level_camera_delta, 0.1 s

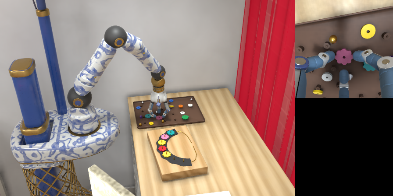R 27 1000 1487, 0 100 0, -85 0 53, 37, tips 0 -27 146, 23 13 146, -23 13 146. Base. Camera 1871, -2 52 86, 100 4 0

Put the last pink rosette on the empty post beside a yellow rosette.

R500508500500500500501t500500500i501501500m500500500
